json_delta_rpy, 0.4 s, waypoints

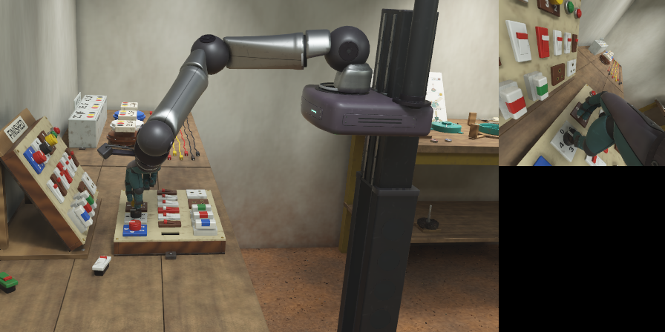R 580 70 80, 4 -11 -99, 20 -97 12, 31, tips 13 26 122, 23 72 125, 7 72 125, -10 41 66, -22 39 60. Base. Camera 551 1354 559, -18 -94 -28, -98 17 6

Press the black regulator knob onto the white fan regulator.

{"arm": {"position": {"x": 0.6, "y": -4.3, "z": 6.8}, "rotation": {"roll": -1.2, "pitch": 0.5, "yaw": -0.1}, "grip": 0.39, "thumb": {"thumb_x": 3.9, "thumb_y": -6.7, "thumb_z": 4.2}, "index": {"index_x": 0.0, "index_y": -0.1, "index_z": 0.0}, "middle": {"middle_x": -0.3, "middle_y": 0.5, "middle_z": 0.0}, "ring": {"ring_x": 0.0, "ring_y": 0.1, "ring_z": -0.6}, "little": {"little_x": 0.2, "little_y": 0.0, "little_z": 0.1}}, "base": {"forward": 0.0, "left": -0.1, "turn_left": -0.1}}
